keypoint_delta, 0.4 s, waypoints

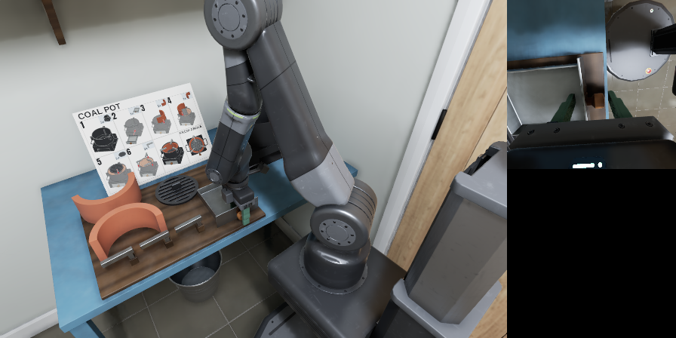R -63 676 631, 0 100 0, 54 0 -84, 61. Base. Camera 1473, -2 62 78, 100 3 0

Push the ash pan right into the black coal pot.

R500500500533500448467500551 B500500500
